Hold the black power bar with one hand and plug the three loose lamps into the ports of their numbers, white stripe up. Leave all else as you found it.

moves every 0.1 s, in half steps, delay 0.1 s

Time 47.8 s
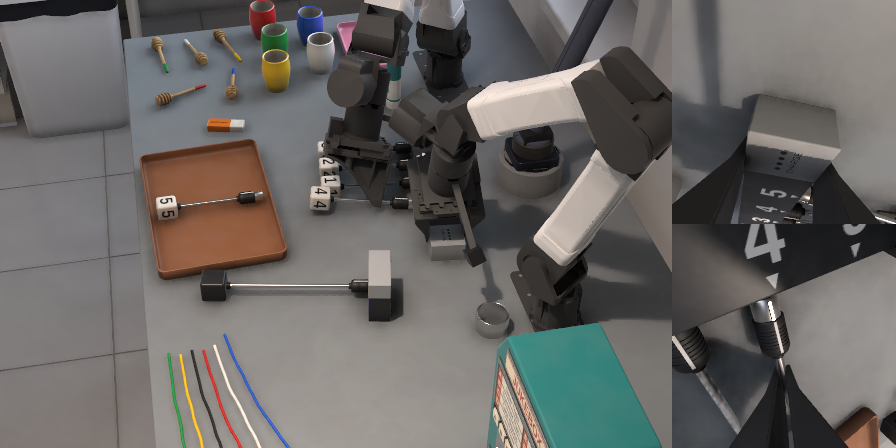C541 R507779579485591461507462408005 L536775560496589546401503487050

R508504500500488481500
hold
hold
R506482494495494494500
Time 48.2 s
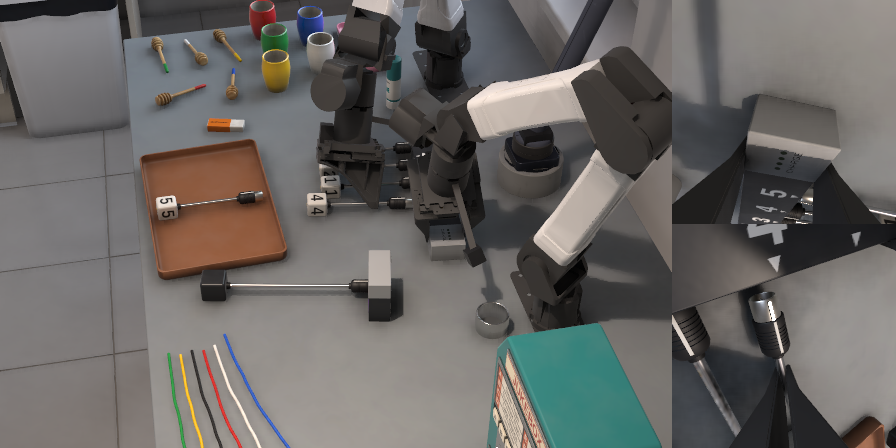C541 R506780579493591460507460409005 L536775560496589546401503487050

R505468489490494497500
R510468482486496498500
R515470479485498500500
R510476482489500503500
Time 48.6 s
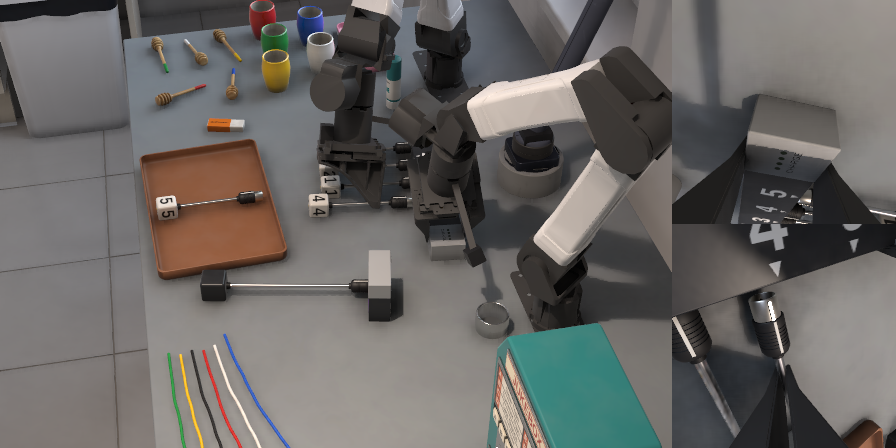C541 R507779579495591458508459409005 L536775560496589546401503487050

R502480486491504508500
R499484489
hold
hold
